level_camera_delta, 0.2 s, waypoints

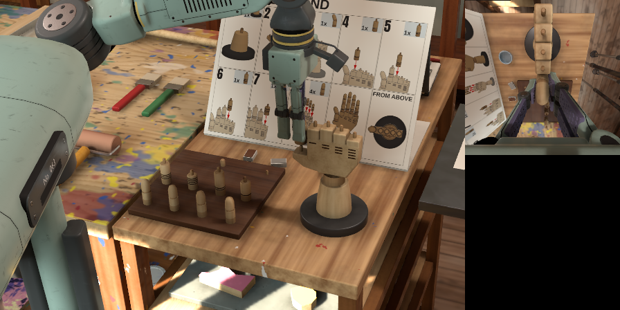R 65 631 1103, 0 100 0, -42 0 -91, 20. Base. Camera 799, -3 53 85, 100 6 0

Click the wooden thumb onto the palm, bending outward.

R500505500500500500481 B500500500
